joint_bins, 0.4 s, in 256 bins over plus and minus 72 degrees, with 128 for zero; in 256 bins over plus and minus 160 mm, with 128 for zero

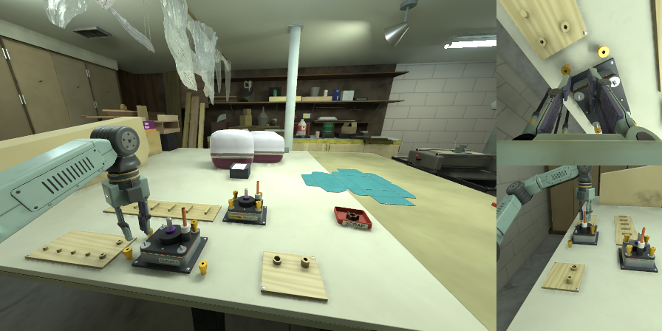R joints -59 118 74 82 63 108 -64, 719 107 78, 0 0 -100, 54 -84 0, 29. Torso joints 599. Base. Camera 243 -35 376, 89 -36 -28, -37 -93 0

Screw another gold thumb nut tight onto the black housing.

121 128 128 132 128 126 120 62 128 128 128 128
